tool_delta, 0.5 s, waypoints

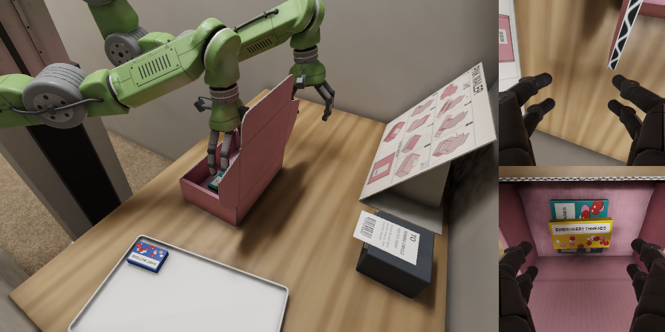R -23 412 481, 14 99 -7, 50 0 87, 122, tips 18 -69 147, 18 69 146, -18 69 147, -18 -69 147. L 184 386 644, 23 97 -9, -90 25 36, 73, tips 18 44 146, 18 -45 146, -18 -44 147, -18 44 146. Base. Camera 1318, 2 68 73, 100 -3 0

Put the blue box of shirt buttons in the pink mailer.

R499476499501501513482t500510499i500489500m500491499r500509499 L500500500t500500500i500499500m500500500r500500500 B500500500
